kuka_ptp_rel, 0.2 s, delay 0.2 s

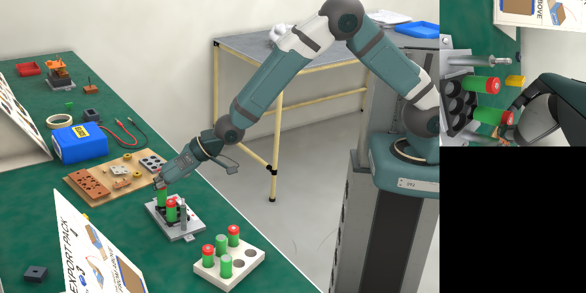R joints 77 40 104 -18 -56, 188 -641 98, -39 -55 -74, 82 -58 0, 11, tips 15 29 124, 15 64 125, 7 45 63. Torso joints 657. Base. Camera 1190 -342 776, -87 -13 -48, -15 99 1

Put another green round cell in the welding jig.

PTP_REL {A1 0.01, A2 0.94, A3 -0.11, A4 -0.83, A5 -0.01}
GRIP(0.0)
